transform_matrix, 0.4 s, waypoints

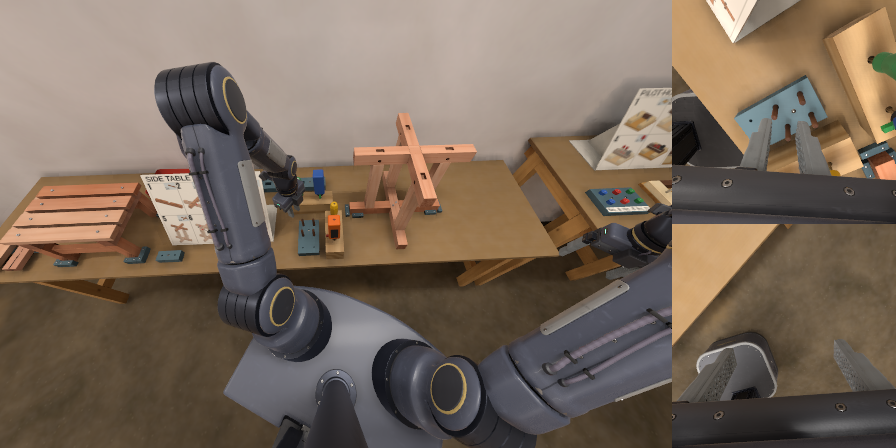R 483 -485 311, 0 0 -100, -21 -98 0, 98. L 398 352 173, 0 0 -100, 99 -15 0, 24. Base. Camera 35 27 857, 47 20 -86, 40 -92 0
right matrix: 0.977 -0.215 0.003 0.483 -0.215 -0.977 0.003 -0.485 0.002 -0.003 -1.000 0.311; gripper: 0.098
left matrix: 0.147 0.989 -0.004 0.398 0.989 -0.147 0.003 0.352 0.002 -0.004 -1.000 0.173; gripper: 0.024
base: 0.000 0.000 0.000

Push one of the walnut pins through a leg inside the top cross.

right matrix: 0.977 -0.215 0.002 0.483 -0.215 -0.977 0.003 -0.485 0.001 -0.004 -1.000 0.311
left matrix: -0.300 0.954 -0.004 0.427 0.954 0.300 0.006 0.336 0.007 -0.002 -1.000 0.145
